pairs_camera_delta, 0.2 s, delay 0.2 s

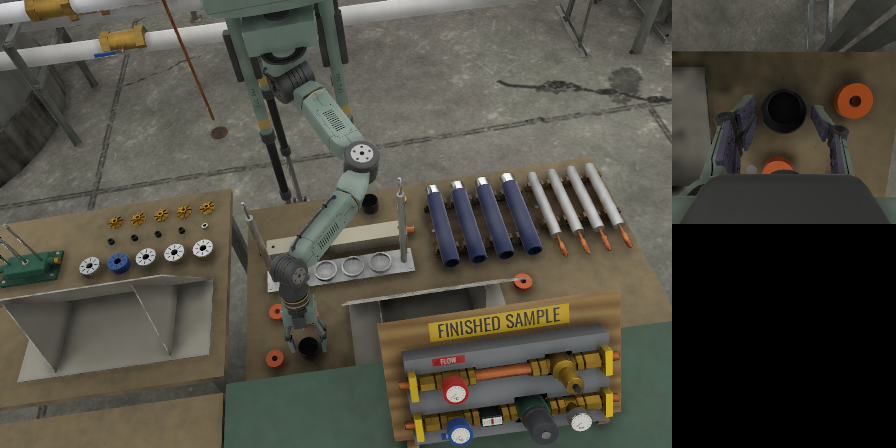R -73 315 1398, 16 83 54, -99 15 5, 70. Base. Camera 2007, -13 -59 -79

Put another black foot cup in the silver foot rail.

position x=+0 y=+1 z=+2 rotation rx=-0.5 ry=+0.1 rz=+0.1 grip=-26 | base forward=+0 left=+0 turn_left=+0.0
